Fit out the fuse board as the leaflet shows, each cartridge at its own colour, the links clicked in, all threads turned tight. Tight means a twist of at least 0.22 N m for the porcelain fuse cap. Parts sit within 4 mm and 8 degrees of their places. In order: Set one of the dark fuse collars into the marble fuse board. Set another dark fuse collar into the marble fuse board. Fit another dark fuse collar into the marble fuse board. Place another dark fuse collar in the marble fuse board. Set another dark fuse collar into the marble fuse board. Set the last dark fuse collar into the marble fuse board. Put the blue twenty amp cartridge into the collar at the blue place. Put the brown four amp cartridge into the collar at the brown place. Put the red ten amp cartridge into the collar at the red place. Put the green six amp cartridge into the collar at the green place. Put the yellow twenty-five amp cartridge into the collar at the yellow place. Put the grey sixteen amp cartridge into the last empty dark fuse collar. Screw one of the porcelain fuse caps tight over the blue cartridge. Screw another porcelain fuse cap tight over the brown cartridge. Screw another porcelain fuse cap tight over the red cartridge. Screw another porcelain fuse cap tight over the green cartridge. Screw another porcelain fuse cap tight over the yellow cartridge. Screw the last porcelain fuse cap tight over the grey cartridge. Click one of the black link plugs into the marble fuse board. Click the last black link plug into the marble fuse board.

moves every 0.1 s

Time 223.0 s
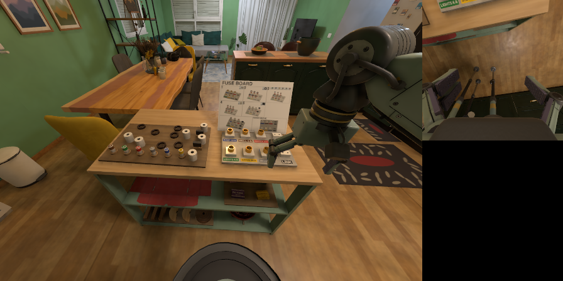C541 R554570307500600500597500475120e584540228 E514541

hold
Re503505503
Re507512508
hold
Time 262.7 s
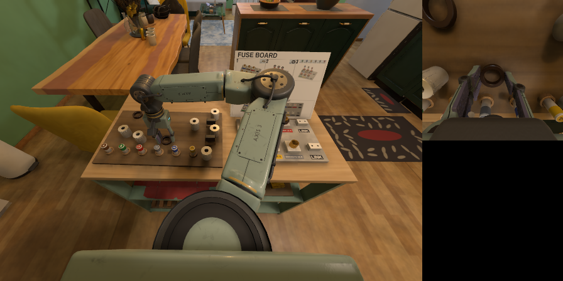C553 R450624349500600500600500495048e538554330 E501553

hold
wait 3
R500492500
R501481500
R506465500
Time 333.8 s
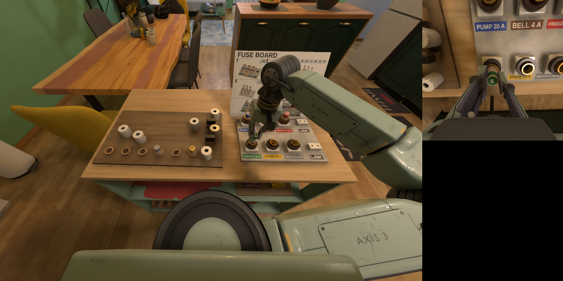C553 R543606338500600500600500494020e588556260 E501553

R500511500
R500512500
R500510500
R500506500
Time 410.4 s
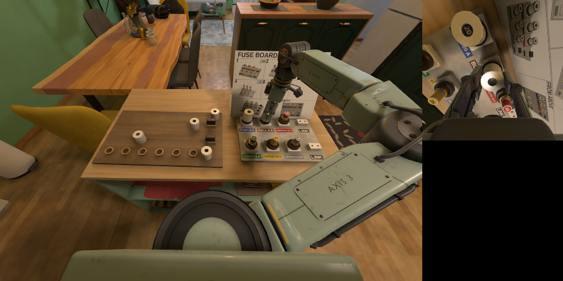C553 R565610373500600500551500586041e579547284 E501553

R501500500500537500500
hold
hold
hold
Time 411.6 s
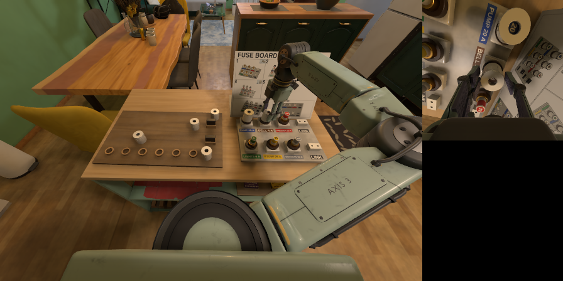C553 R566610373500600500460500591050e580550284 E501553

R500500500500439500500
R500500500500439500500
R500500500500440500500
R500501500500440500500
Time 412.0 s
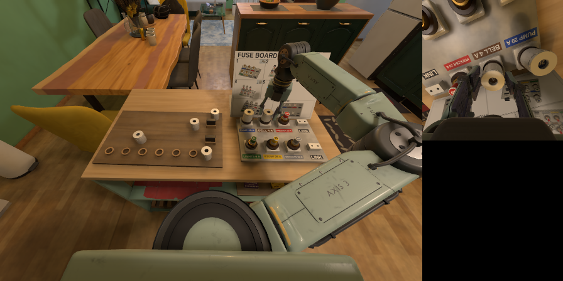C553 R566610373500600500404500528050e581554284 E501553

R499501500500439500500
R500500500500439500500
R500500500500439500500
R500500500500439500500
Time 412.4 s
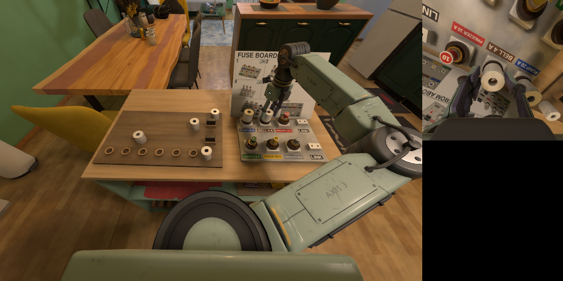C553 R566610373500600500417500445050e582557284 E501553

R500500500500438500500e501510502
R500500500500440500500
R500501500500439500500
R500500500500439500500
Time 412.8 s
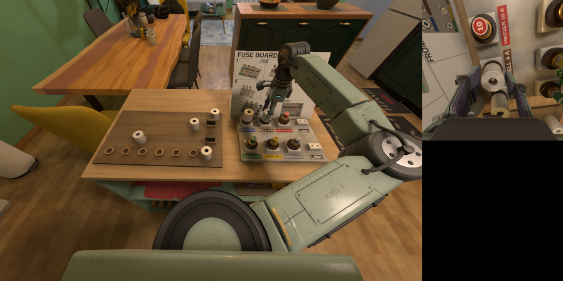C553 R566610373500600500488500401050e582560285 E501553

R500500500500440500500
R500500500500439500500
R500500500500440500500
R500500500500443500500
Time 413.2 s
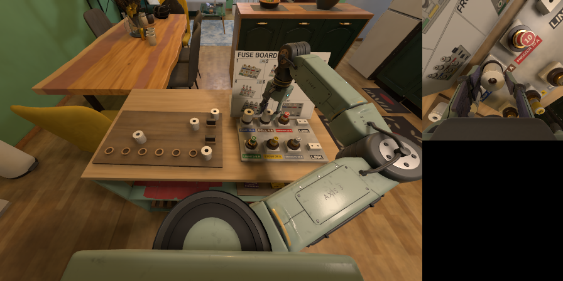C553 R565610373500600500567500426050e582562285 E501553

R500500500500464500500
R500500500500485500500
hold
hold
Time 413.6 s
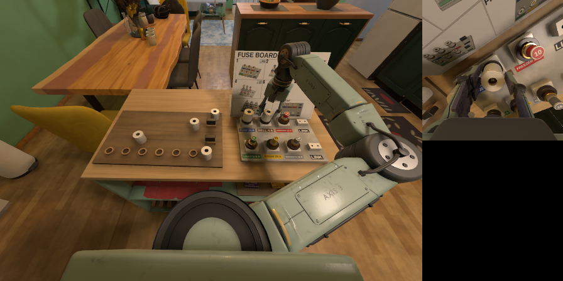C553 R565610373500600500582500443050e582563285 E501553

R500500500500506500486
R500500500500514500500
R500500500500532500500
R500500500500550500500
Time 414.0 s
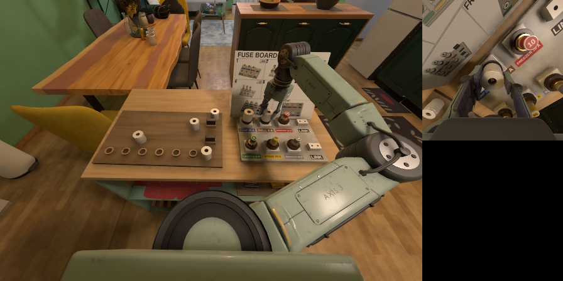C553 R566610373500600500560500420041e582562285 E501553

R500500500500560500500
R500500500500562500500
R500500501500563500494e500498499
R500500501500561500500
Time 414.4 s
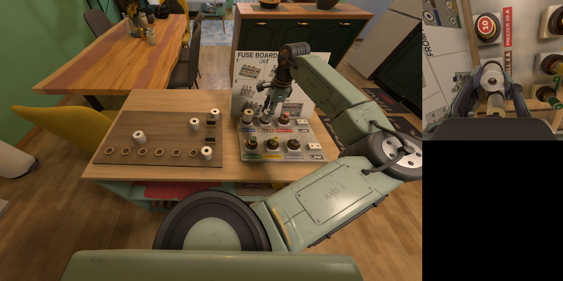C553 R566610373500600500477500403041e582561285 E501553

R500500501500562500500
R500500501500563500500
R500500501500563500500
R500500501500563500500
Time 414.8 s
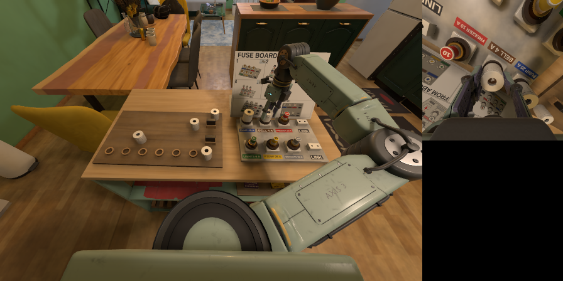C553 R565610373500600500410500456041e582558284 E501553

R500500501500562500500
R501500501500563500500
R501500501500562500500
R501500500500563500500
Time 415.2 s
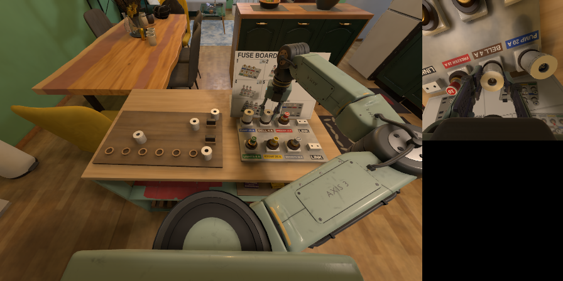C553 R565610373500600500409500542041e582555284 E501553

R501500500500561500500
R501500500500562500500
R501500500500563500500
R501500500500562500500
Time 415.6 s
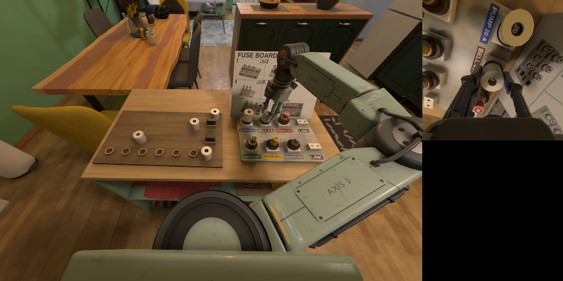C553 R565610373500600500475500597041e581551284 E501553

R501500500500562500500e498493499
R500500500500562500500
R499500500500552500505
R500500500500542500500
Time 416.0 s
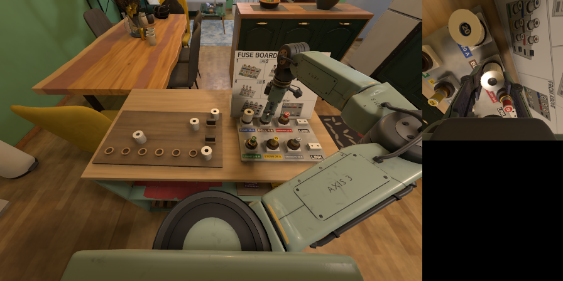C553 R566610373501600500549500587042e580547284 E501553

R500500500501529500504
R499500501501520500500
R500500501500511500500
hold
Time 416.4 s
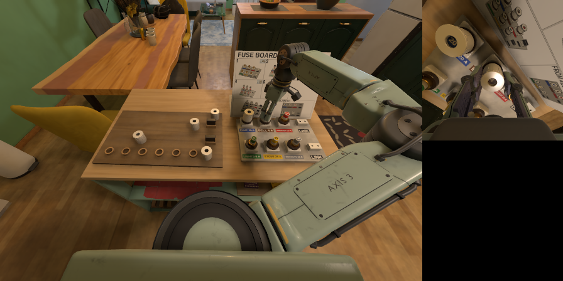C553 R565610373500600500568500574041e579546284 E501553

hold
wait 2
R500500499500501500515
hold
R500500500
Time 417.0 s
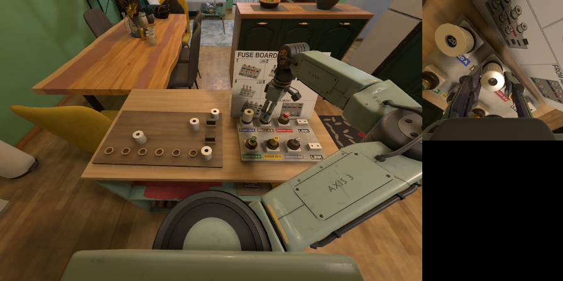C553 R566610373500600500568500573046e579546283 E501553

hold
hold
hold
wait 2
R500492500
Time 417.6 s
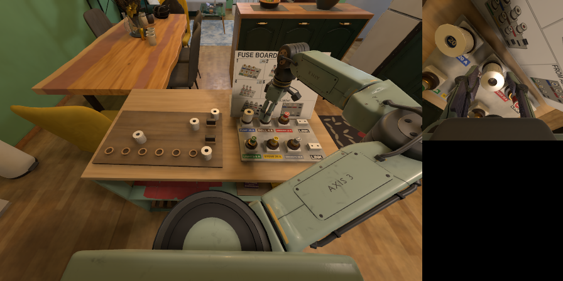C553 R565610373500600500568500573056e579546284 E501553

R499481500
R493465499
R484457497500498500500
R465465494500491500500e494488501
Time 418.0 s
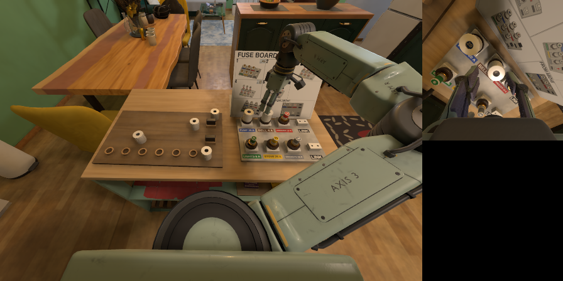C553 R561596372500600500567499574056e577539283 E501553

R447480491500482500500e499504506
R437493490500470500500e499509511
R436499489499460500500e497507514
R440503489499454501500
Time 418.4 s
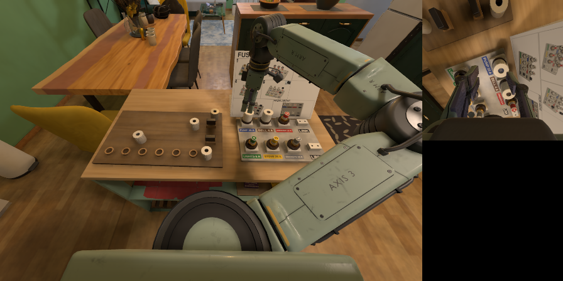C553 R536593368501600500527499596056e576541287 E501553

R441504490499450501500
R443503491500450501500
R441503491500449500500
R443502490500449500500
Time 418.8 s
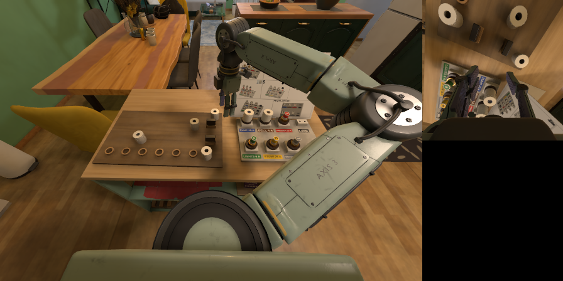C553 R515594365500600501465500594056e572544296 E501553

R443503490499450500500
R444503490499451501500e479504529
R443503490500450501500e476505530
R444502491500450501500
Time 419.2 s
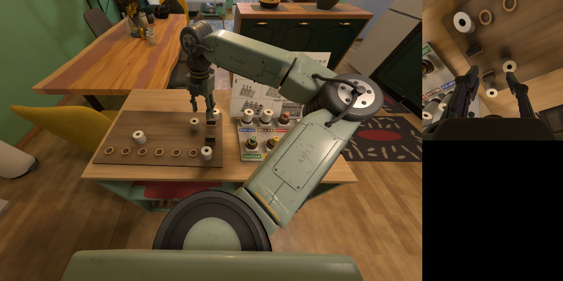C553 R488595360500600500408500539056e564546308 E501553

R443502491500450501500
R443502491500450500500
R443502490500450500500
R444502490500451501500
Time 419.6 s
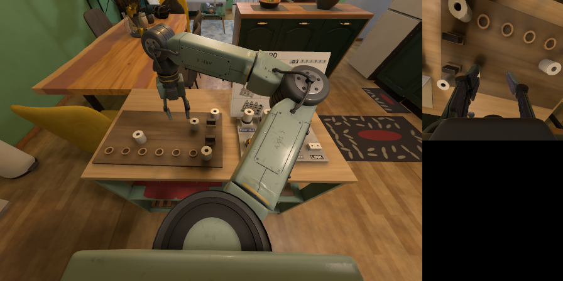C553 R465596357501600500405501468056e549549322 E501553

R443503490500450501500
R443503490500452501500
R440503490500453500500
R440506490500462500500e446510521
